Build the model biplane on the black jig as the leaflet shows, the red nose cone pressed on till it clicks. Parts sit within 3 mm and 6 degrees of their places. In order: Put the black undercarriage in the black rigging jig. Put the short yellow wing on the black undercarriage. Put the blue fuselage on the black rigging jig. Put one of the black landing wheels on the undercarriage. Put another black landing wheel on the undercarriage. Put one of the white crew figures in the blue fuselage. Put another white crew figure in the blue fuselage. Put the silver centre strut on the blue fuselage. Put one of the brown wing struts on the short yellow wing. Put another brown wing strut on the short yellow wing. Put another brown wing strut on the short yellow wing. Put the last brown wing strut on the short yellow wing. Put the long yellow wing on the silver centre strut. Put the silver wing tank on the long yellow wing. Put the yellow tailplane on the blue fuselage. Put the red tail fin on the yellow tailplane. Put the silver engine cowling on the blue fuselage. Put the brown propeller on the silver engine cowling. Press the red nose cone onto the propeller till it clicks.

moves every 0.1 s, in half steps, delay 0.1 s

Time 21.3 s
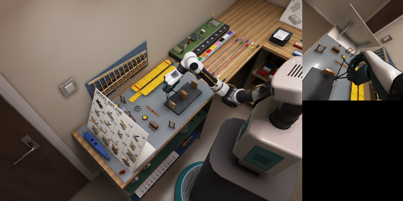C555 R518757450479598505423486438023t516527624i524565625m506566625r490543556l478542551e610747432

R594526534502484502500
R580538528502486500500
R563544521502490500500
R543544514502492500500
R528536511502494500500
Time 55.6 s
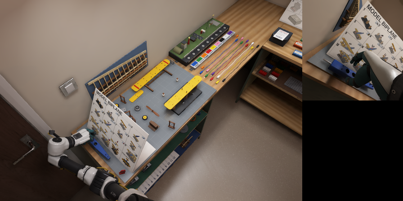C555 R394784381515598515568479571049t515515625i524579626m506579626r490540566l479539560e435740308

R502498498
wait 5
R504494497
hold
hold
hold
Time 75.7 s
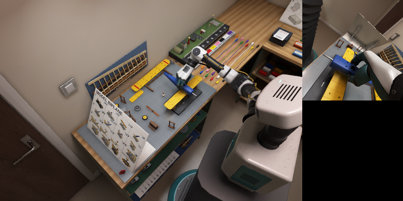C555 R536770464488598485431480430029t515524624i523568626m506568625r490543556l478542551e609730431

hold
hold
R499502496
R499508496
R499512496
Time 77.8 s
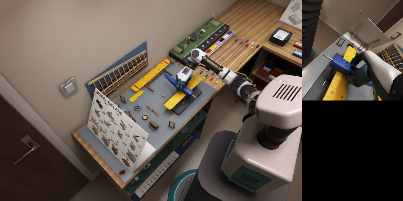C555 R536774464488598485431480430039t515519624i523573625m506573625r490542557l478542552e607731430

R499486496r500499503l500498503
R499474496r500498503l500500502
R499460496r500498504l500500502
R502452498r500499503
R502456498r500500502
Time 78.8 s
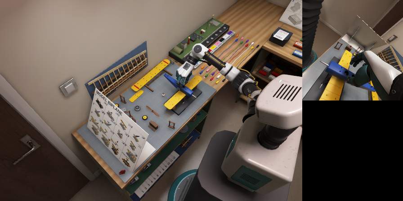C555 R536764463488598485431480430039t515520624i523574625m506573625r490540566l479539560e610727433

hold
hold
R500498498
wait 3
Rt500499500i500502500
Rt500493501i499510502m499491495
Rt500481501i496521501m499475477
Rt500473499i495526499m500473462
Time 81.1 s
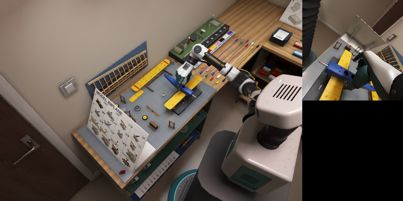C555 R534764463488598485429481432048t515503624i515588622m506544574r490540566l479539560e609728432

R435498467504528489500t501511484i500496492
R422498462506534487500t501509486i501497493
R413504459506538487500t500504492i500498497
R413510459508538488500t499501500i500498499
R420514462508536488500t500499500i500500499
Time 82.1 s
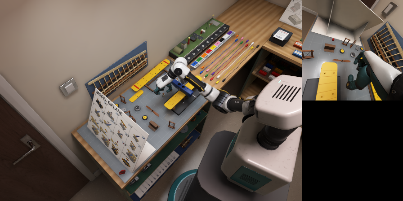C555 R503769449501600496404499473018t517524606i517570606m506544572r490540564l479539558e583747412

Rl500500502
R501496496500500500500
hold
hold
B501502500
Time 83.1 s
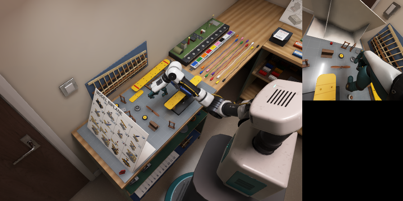C555 R491769438500600496404499473029t516517607i516577607m506544574r490540566l479539560e571747402

B510526502
hold
hold
hold
hold
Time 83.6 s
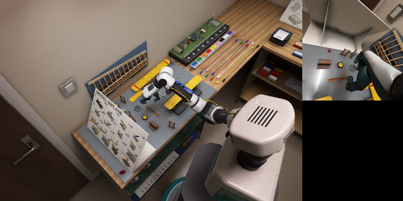C555 R486770435500600496404499473029t516517607i516577607m506544574r490540566l479539560e567747399

hold
hold
hold
hold
hold
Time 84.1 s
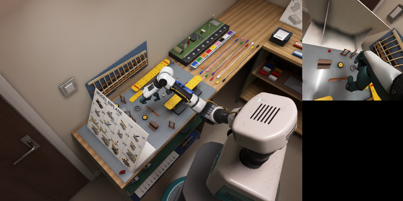C555 R484769434501600497404500472029t516517607i516577607m506544574r490540566l479539560e566747398

hold
hold
hold
hold
hold
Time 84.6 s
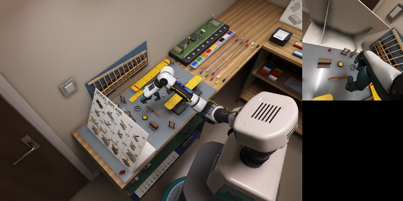C555 R485769434500600496404499472029t516517607i516577607m506544574r490540566l479539560e566747398

hold
hold
R497506494500502500500
R492516489502504500500
R484534481502508500500
R477546476502512500500
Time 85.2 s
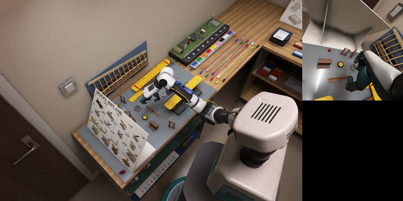C555 R484772433501600497403500474029t516517607i516577607m506544574r490540566l479539560e565749395

R470562469504514499500
R466570468504516501500
R470572469504514501500
R475566474504514501500
R482552481504510499500
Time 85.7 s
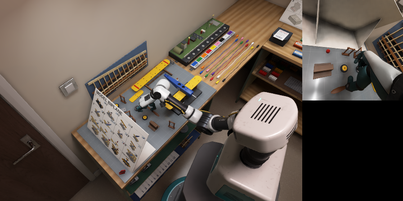C555 R476788427500600499401500486029t516517607i516577607m506544574r490540566l479539560e560754382

R487536486502506500500
R494520491
R497510496
hold
R500498498
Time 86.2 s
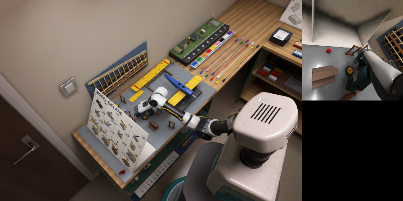C555 R474796425500600500401500490029t516517607i516577607m506544574r490540566l479539560e558755379

hold
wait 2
R502506498
R502514498
R502522498
R500524498
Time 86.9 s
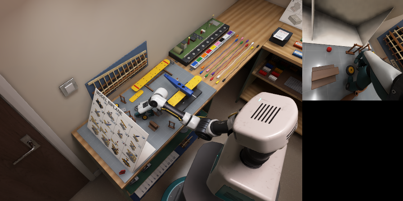C555 R474799425500600500401500489029t516517607i516577607m506544574r490540566l479539560e558755379

R500522498
R502514498
R502506498
hold
hold
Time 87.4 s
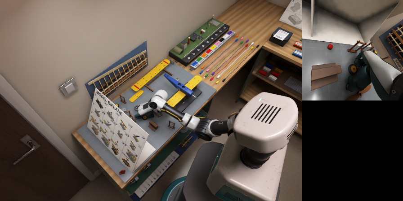C555 R474802425500600500401500489029t516517607i516578607m506544574r490540566l479539560e558755379

R502502498500502500500t500505500i500494501
Rt501512500i501488501
Rt501510500i501491501
Rt500501499i500498499m500500499r500500499l500500499
Rt500500498i500498498m500500497r500500497l500500497
Rl501500497
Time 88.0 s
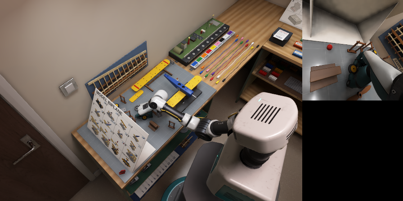C555 R474802425499600500400499490019t516523606i517572607m506544574r490540565l479539559e558755378

Rt500503500m500500497r500500497
Ri500497500m500500497r500500497l501501497
Rm500500497
Rt501503500m500500497r500500497
Ri501496500m500500497r500500497l500500498
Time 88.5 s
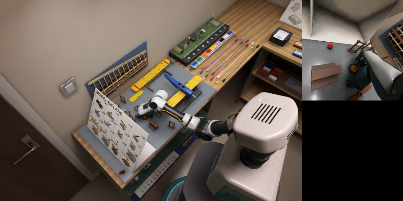C555 R474802425500600500400500490018t516524606i517571607m506544569r490540561l479540555e558756378

Rm500500497l500500498
R501498496m500500497r500501498
R501496496i500497500m500501498l500501499
R501490496r499502500
R502480498l500501500
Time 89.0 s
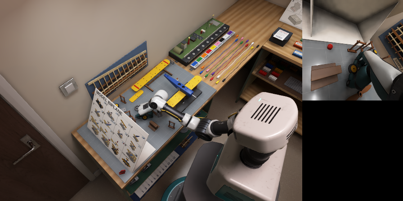C555 R474802425500600500400500490018t517524606i517571607m506544565r491541558l479541552e558756378

R506466499502502500500t500502499m500500501
R511452502502508498500l500500501
R521440502499514496500
R529432505499520496500m500500501r500500501
R540428507499526494500
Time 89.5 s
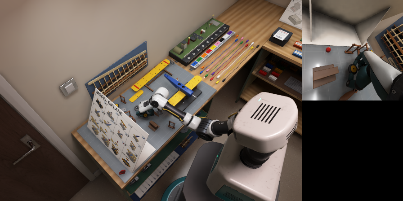C555 R477793426501600500400501497019t517524606i517570608m506545566r490542558l478541553e561756379

R549424511501534494500
R555428512501538494500
R559438513501538494500
R564452515501538494500
R568466516503538495500
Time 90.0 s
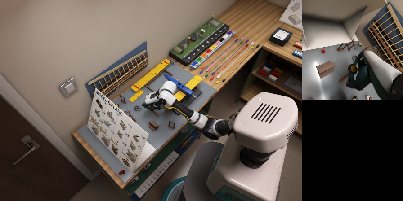C555 R490777429506600499404506526019t517524606i517570608m506545566r490542559l478541553e571758381

R574480517504538497500
R581490520504538501500
R587496521503538504500
R593498521503536506500
R589502520501532506500m500499501l501499501
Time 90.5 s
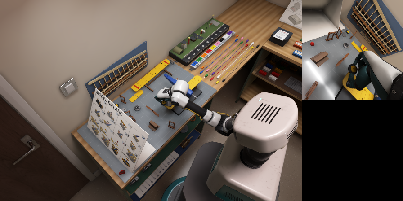C555 R509773434505600500417504556019t517524606i517570608m506545566r490542559l478541553e595755387

R579506518501526506500
R561510513501520506500
R542510508501514504500
R523510504498508502500
R508510501
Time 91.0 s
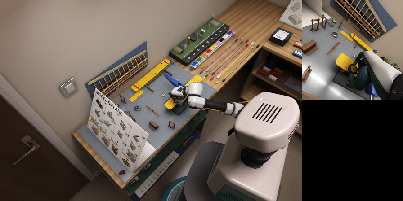C555 R525776439500600500428500570018t517524606i517570608m506544567r490542559l479540554e619741396

R502508500
hold
hold
hold
hold
hold
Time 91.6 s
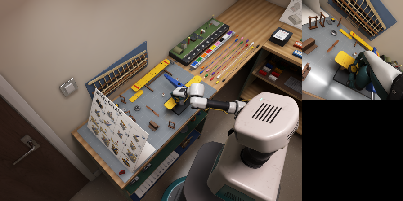C555 R526777439500600500429500570018t517524606i517570608m506544567r490542559l479540554e620741396

hold
hold
R494498499
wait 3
R496504499502500502500
R494510499505500503500
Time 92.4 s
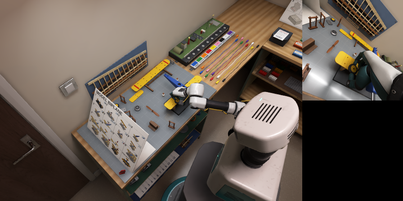C555 R526778439499600500429500570018t517524606i517570608m506544567r490542559l479540554e619742395

R494512499
R496510499
R496506499
R498504498
R498502498
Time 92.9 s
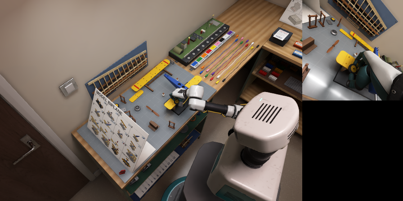C555 R525780439498600502429498570018t517524606i517570608m506544567r490542560l479540554e618745392

R498502498
R498500498
hold
hold
Rt499501500i500499500
Rt501500500i500499500
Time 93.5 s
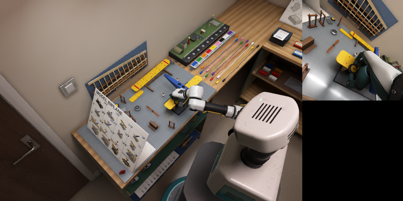C555 R525781439498600502429498570018t517524606i517571608m506544567r490542560l479540554e618745391

Rt500498500i500502500
Rt500496501i500504500
Rt499497500
Ri500502500m500500501r500500501l500500501
Rm500500504r500500502l500500502
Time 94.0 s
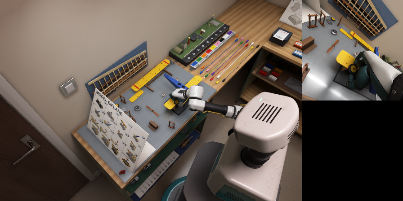C555 R525781439498600502429498570024t516520607i517574608m506544567r490541560l479540554e618745391

Rt500499500m500500505r500500503
R498494498m500500505r500500503l500500502
R498490498l500500502
R498478498m500500502r500500502
R498462498r500500502l500500502
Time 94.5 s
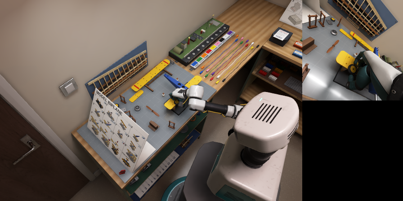C555 R525779439498600501429498570025t516519607i517574608m506543573r490541564l478540557e618744393

R498454498500500500500
R500458498r500499501
R500472498r500499501l501499501
R498484498
hold
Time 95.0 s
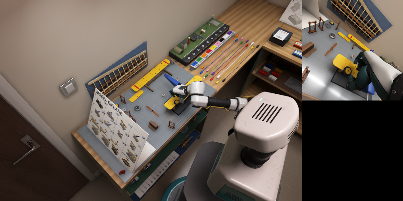C555 R525771439498600501429498570025t516519607i517574608m506543574r490540566l479539559e621737400

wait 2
Rt500500501i499501502
Rt501496508i498507510
Rt503485515i498519516
Rt499475515i499525513
Rt499474509
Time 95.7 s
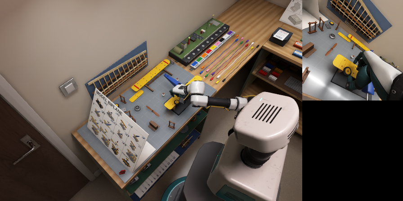C555 R525771439498600501429498570040t518511618i514588622m506543574r490540566l479539560e621737400

Ri501509501
Rt499493500i501505500
Rt499497499
hold
Ri500501500
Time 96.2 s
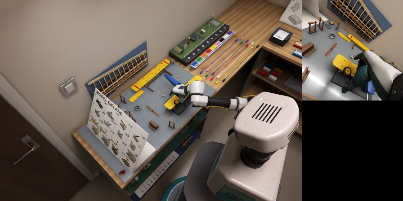C555 R525771439498600501429498570071t516488623i515604624m506543574r490540566l479539560e621737400

R498498498502498500500t500514502i500489501
R497496496504496497500i500488501
R499496494505490495500t500514501i500486500
R499494494509484492500i500489500
R499492494513480492500i500488500
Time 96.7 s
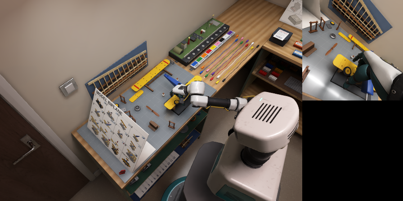C555 R525771439500600504426497567049t516503627i515590625m506543574r490540566l479539560e621737400

R499490492518474489500t500502498i500487500
R500490490520470486500t500509500i500488500
R500488488519468484500t500512500i500488500
R502488489519470484500t500511500i500493500
R500490490522470486500t500510500i500495500
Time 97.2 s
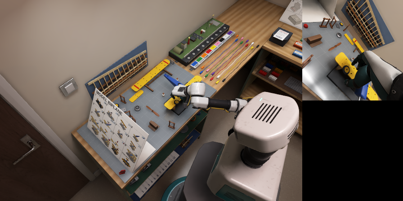C555 R526769438508598520412497547029t515513625i515571626m506543574r490540566l479539560e620739398

R502492489522468486500t499510500i499497500
R500490488521468484500t500510500
R502490489521470484500t500502499i500494499m500500499l500500499
R500490488521470484500t500504500i500499500m500500501l501500500
R502492489523470483500t500503499i501496499m499500500l500500499
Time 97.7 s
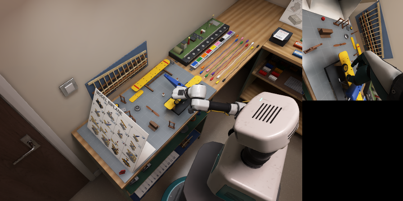C555 R528767436512591541403503523015t515524624i515565625m506543573r490540566l479539559e620742394

R500492490523470483500t500503500i500502500m500500501l500500501
R502494489523470483500
R502496489521470484500
R502500489521470484500
R502500489523470482500
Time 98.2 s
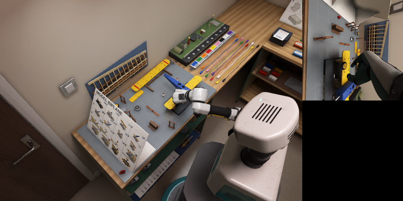C555 R529765435511579560401514499013t515527624i515567625m506543574r490540566l479539560e619747388

R504500487523472482500
R504500489523472483500
R502502489523472483500
R502502491525470481500
R502502489523472482500
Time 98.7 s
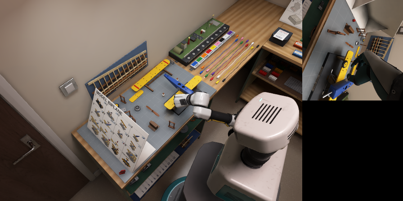C555 R530765434505564577407530480013t515527624i515567625m506543574r490540566l478539560e619752378

R504500491523472482500
R504500491523472482500
R504502491523472482500
R502502491520478486500
hold
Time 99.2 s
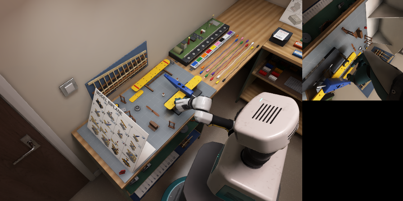C555 R531765432494547588419549468013t515527624i515567625m506543574r490540566l478539560e621753371

hold
hold
hold
R499498496509490492500
R503500493519480484500
R504502491525472481500
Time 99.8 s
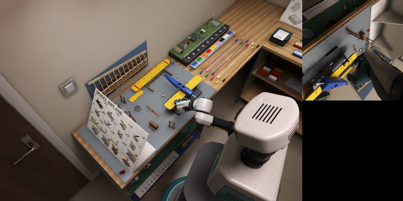C555 R532765432490542590424555466013t515527624i515567625m506543574r490540566l478539560e621754368

R505502493525472481500
R505504493523472480500
R505508493525474479500
R505512493525474479500
R505514493525474481500
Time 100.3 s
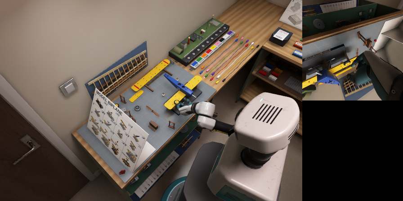C555 R533766431474525593443574464013t515527624i515567625m506543574r490540566l478539560e625753361

R505516495525474481500
R505518495523474480500
R505520495525474479500
R505520495525474479500
R505522495525474479500
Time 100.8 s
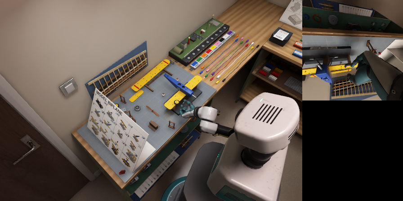C555 R534771429457512589464589471013t515527624i515567625m506543574r490540566l478539560e630751357

R503518495525476479500
R505518495525476479500
R505518495525476479500
R506518497523476480500
R502516500523476482500
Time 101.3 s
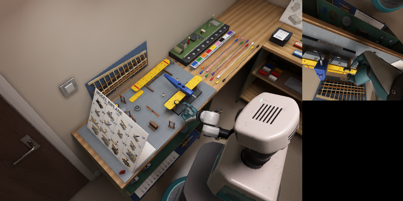C555 R536775428440503580486598486013t515527624i515567625m506543574r490540566l478539560e634748354

R498514502519480482500
R495512505516484485500
R489506508512488490500
R489504508509492492500
R489500508
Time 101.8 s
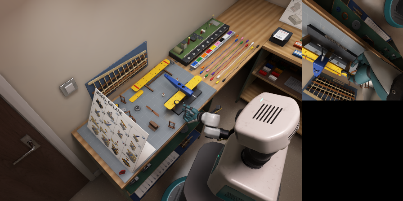C555 R535778429429500570499600499013t515527624i515567625m506543574r490540566l478539560e634748355

R491500506502498498500
hold
R494498501
hold
hold
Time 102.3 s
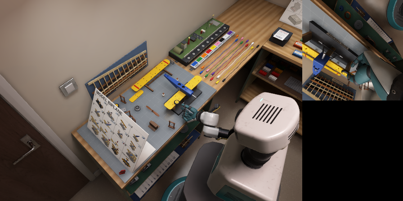C555 R534779430428500569500600500013t515527624i515567625m506543574r490540566l478539560e633748356

hold
R491498506500502502500
R484496513
R477496518500502502500
R475496521500500502500
R477498518
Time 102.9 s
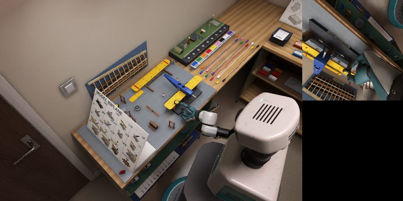C555 R531778433429499570499600501013t515527624i515567625m506543574r490540566l478539560e630751358

R481498516
hold
R494496501
hold
hold
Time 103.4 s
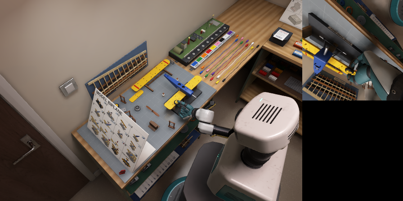C555 R528778436429498570498600501013t515527624i515567625m506543574r490540566l478539560e628752360

hold
Rt500504500i500497500
hold
Rt500504500i500496500
Rt500504500i500496500
Ri500496500
